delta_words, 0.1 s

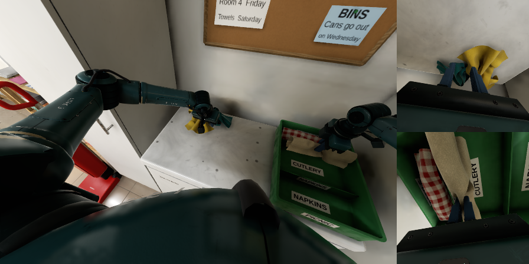R 490 463 319, 9 98 16, -41 18 -89, 7. L 50 488 485, 18 91 38, -90 1 43, 35. Base. Camera 581, 0 75 66, 100 0 0

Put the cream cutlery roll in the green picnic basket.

R right 5 down 22 tipaway 0 close 2 L right 0 B500500500
